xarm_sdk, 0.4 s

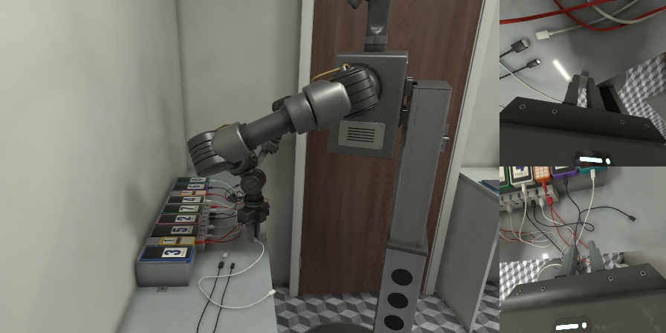R 508 -226 984, 44 25 -86, 50 -87 0, 22. L 363 165 859, 0 0 -100, -34 -94 0, 15. Base. Camera -43 1133 1502, 37 -86 -34, -92 -40 0
right.set_servo_cartesian([508.2, -225.8, 984.5, 179.8, -30.2, 30.1])
right.set_gripper_position(169)
left.set_servo_cartesian([362.9, 164.8, 858.9, 179.9, 0.1, -19.6])
left.set_gripper_position(115)
base.move(0.0, 0.0, 0.0)

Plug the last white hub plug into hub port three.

right.set_servo_cartesian([508.2, -226.0, 984.4, 179.8, -30.2, 30.1])
left.set_servo_cartesian([400.0, 117.8, 865.7, 180.2, -0.2, 8.3])
left.set_gripper_position(0)
base.move(-0.1, 0.0, 0.0)
